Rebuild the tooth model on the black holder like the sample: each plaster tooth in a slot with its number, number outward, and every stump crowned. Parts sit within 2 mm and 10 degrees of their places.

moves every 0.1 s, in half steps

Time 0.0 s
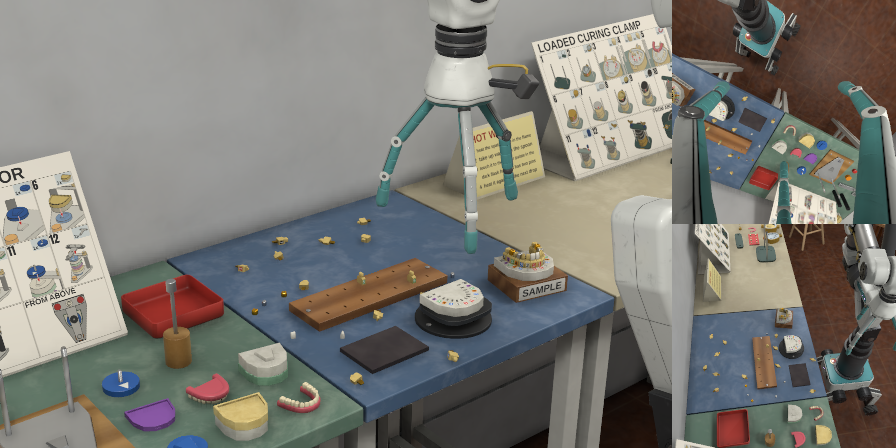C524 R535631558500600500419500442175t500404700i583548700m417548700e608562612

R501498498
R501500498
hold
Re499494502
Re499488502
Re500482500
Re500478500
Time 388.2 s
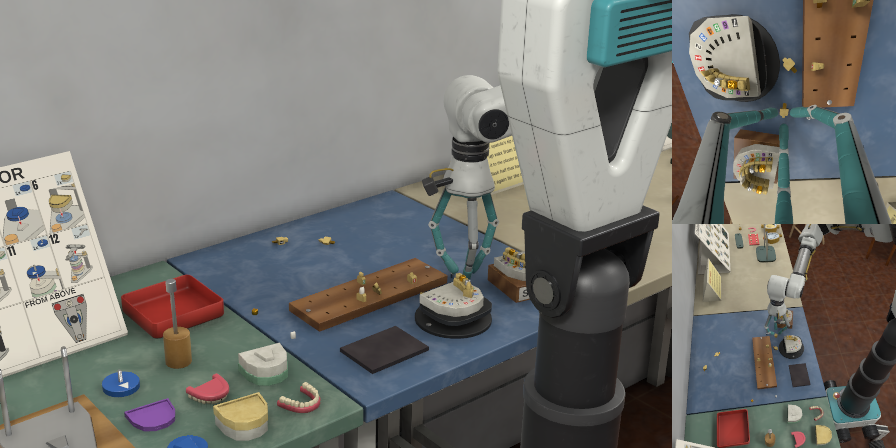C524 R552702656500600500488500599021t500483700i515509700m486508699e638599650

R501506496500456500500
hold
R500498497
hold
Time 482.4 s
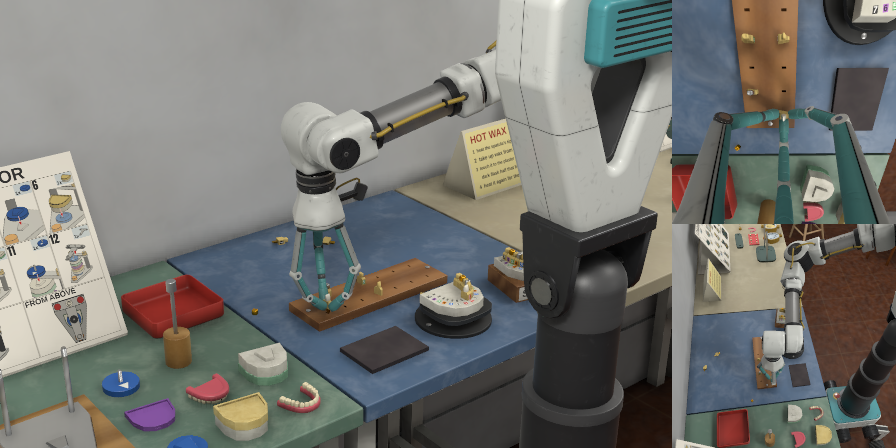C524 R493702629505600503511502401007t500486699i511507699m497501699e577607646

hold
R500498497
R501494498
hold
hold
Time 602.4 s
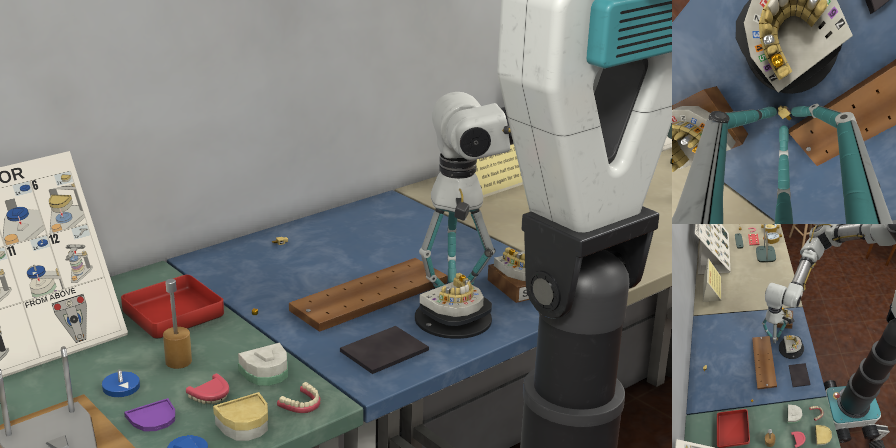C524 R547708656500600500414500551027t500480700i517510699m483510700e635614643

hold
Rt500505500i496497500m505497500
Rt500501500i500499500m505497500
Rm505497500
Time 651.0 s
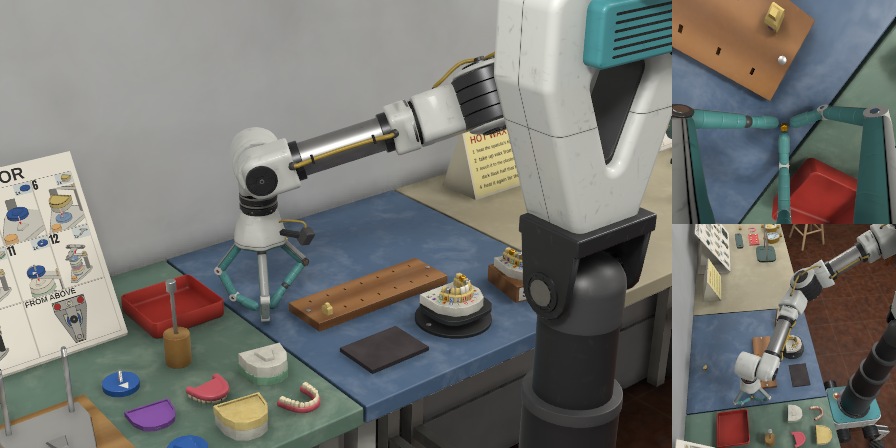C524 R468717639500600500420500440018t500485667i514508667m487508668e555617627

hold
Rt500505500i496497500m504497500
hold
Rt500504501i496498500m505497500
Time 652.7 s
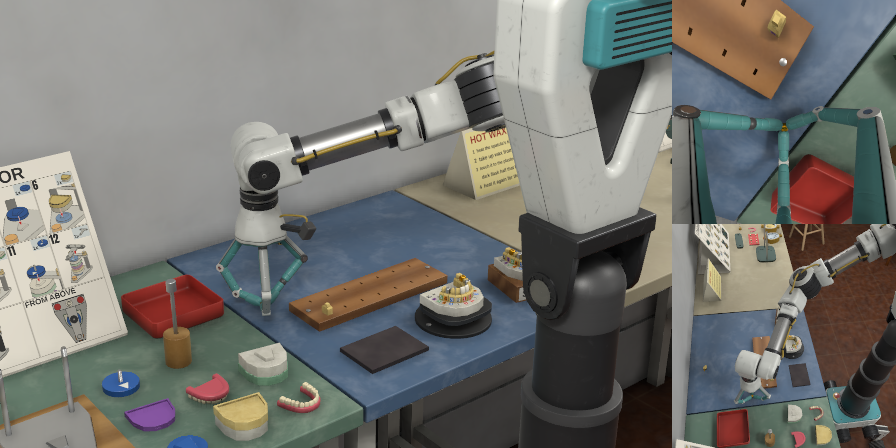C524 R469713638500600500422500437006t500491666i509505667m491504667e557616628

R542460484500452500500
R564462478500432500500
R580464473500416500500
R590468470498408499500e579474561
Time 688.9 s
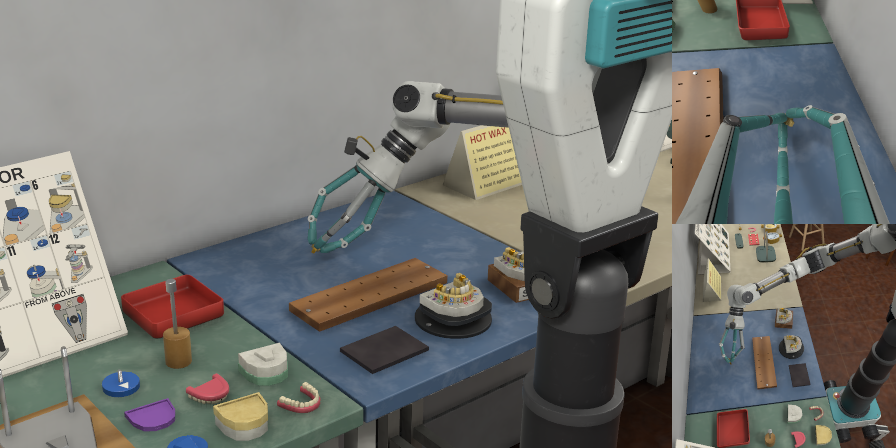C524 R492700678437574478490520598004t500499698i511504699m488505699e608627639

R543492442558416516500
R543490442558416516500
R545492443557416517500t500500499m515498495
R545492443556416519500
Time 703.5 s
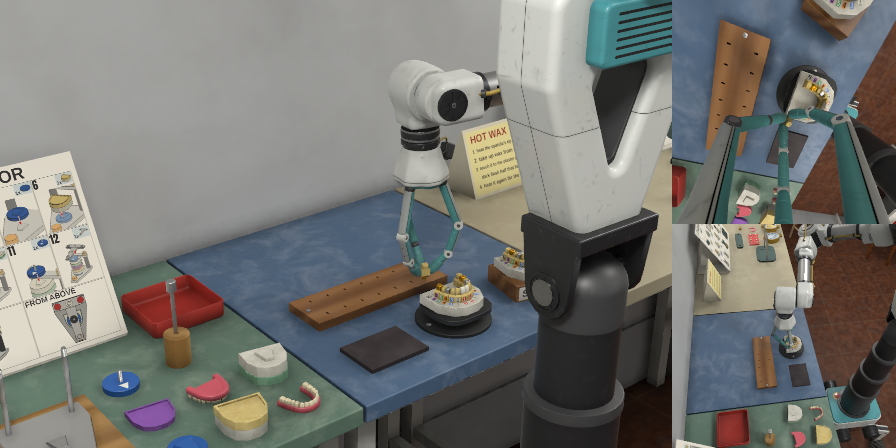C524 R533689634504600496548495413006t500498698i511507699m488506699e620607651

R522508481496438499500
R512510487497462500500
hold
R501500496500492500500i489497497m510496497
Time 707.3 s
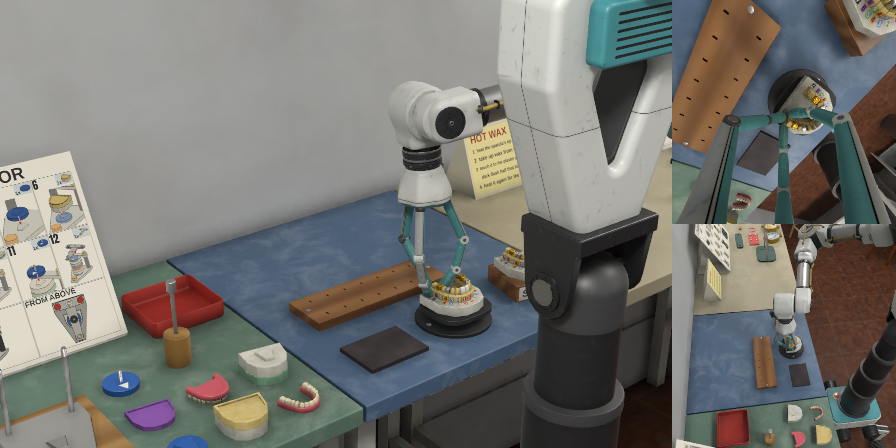C524 R536697632508599492567488426010t500497698i513508699m486507699e619609650

Rt500497500i502501500m498501500
Rt500491501i505503500m495503500
Rt500482501i506504500m492505500
Rt500481502i504502501m495504501
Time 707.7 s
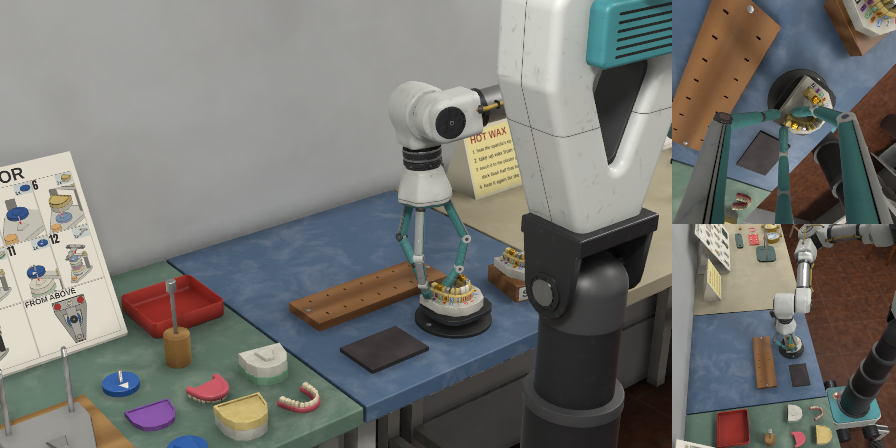C524 R536697632508599492567488426029t500482699i519511699m480511699e619609650

Rt500490501i501500501m499501501
Rt500500501i498499500m502499500
Rt500503500m503498500
Ri498499500m503499500
Ri499499500m502499500
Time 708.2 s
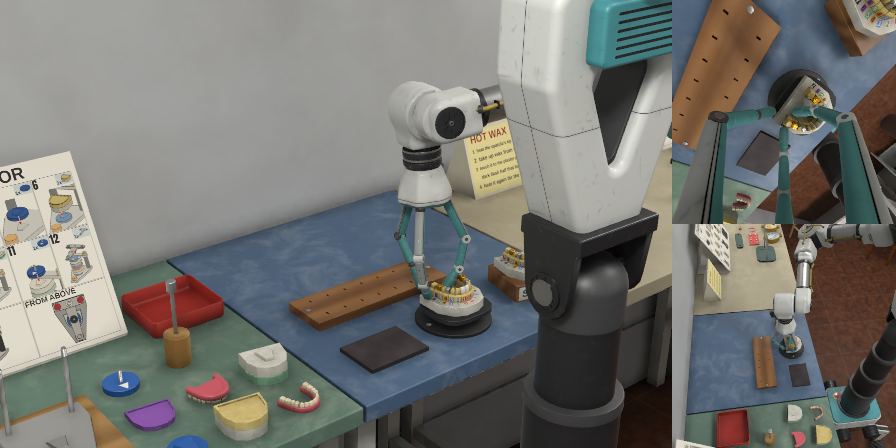C524 R536697632508599492567488426028t500480700i518511700m482510699e619609650

Rt500501500
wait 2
R500488497t500494500i505502500m496503500
R500478497t500488500i511505500m489506500
R500462497t500490500m490505500
R500452497i504503500m495503500
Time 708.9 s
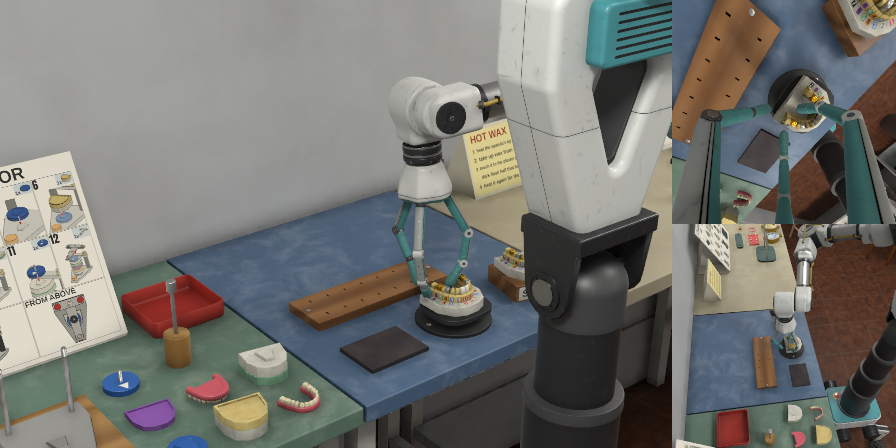C524 R536695632508599492567489426049t500469700i527515700m473515700e619608651

R500440497
R500430497m501500500
R500420497
R500414497
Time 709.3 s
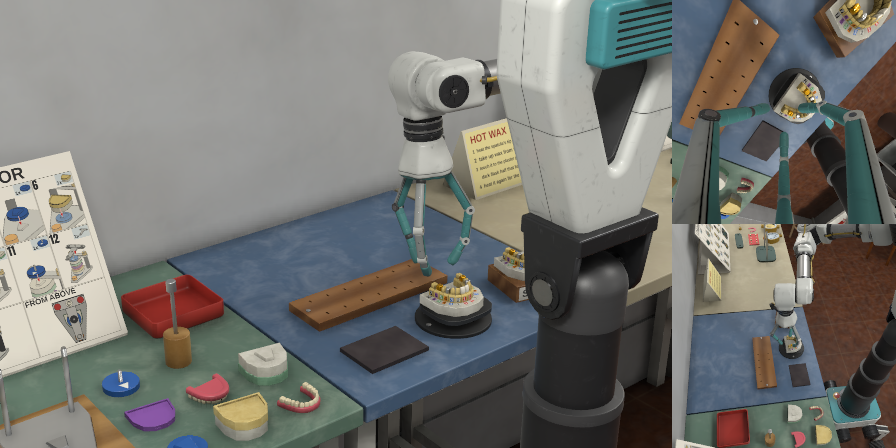C524 R536684632508599492567489426050t500468700i527516700m473516700e620603653

R498414496
R498420496
R500436497
R500452497
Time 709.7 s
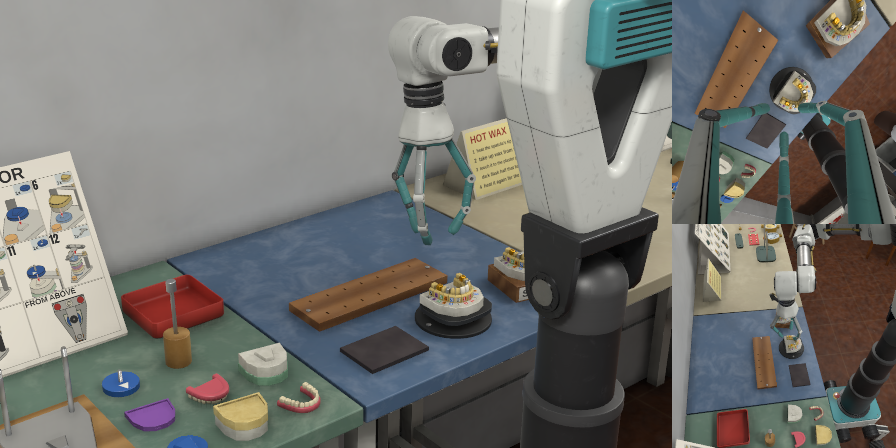C524 R536671632508599492567489426050t500468700i527516700m473516700e620598655

R500470497
R500484497
hold
hold
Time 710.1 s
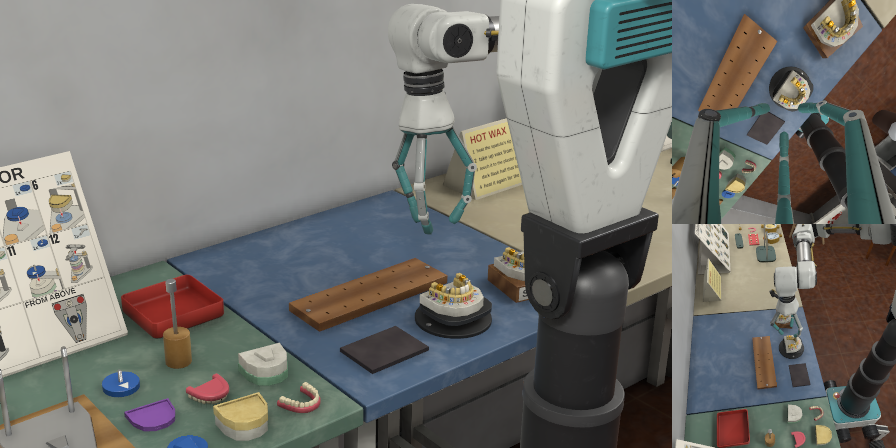C524 R536668632508599492567489426050t500468700i527516700m473516700e619596655

hold
hold
hold
hold
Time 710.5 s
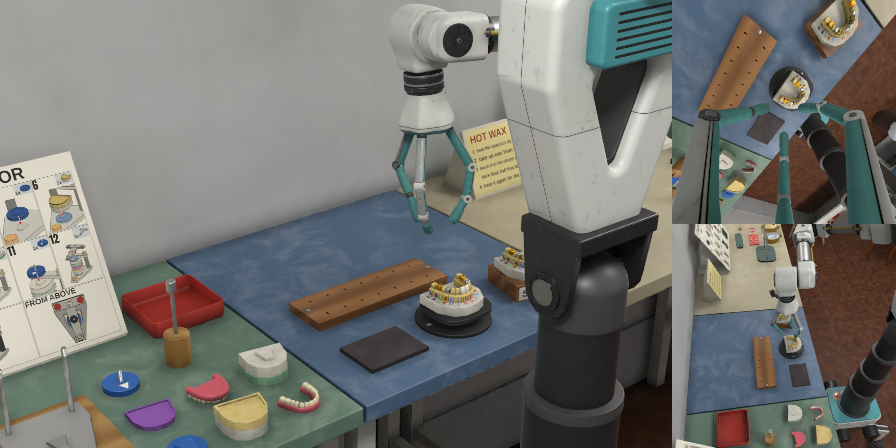C524 R536668632508599492567488426050t500468700i527516700m473516700e619596655

hold
hold
hold
hold
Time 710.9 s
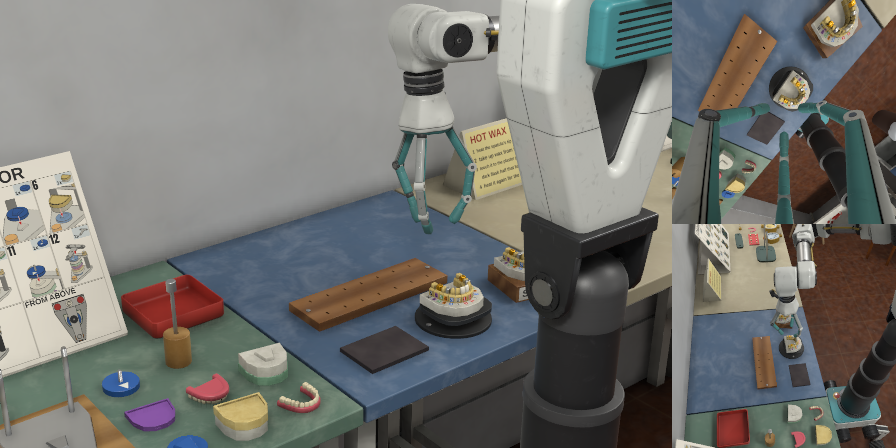C524 R536668632508599492567488426050t500468700i527516700m473516700e619596655

done
